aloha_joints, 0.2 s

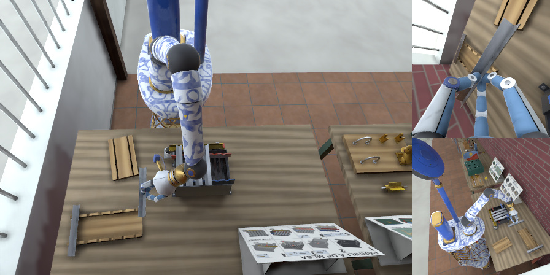R joints -17 47 -7 94 -49 58 -45, 568 -72 164, 7 -71 -70, 1 70 -71, 0, tips 0 -8 146, 5 4 145, -5 4 146. Torso joints 561. Base. Camera 868 75 1114, -48 8 -87, 6 100 6
[-0.298, 0.812, -0.120, 1.645, -0.863, 1.008, -0.780, 0.00, 0.000, -0.008, 0.146, 0.005, 0.004, 0.145, -0.005, 0.004, 0.146, 0.561, 0.000, 0.000, 0.000]

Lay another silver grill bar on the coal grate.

[-0.384, 0.765, -0.089, 1.681, -0.821, 1.082, -0.719, 0.17, 0.000, 0.013, 0.133, -0.020, -0.011, 0.123, 0.021, -0.012, 0.123, 0.561, 0.000, 0.000, 0.000]
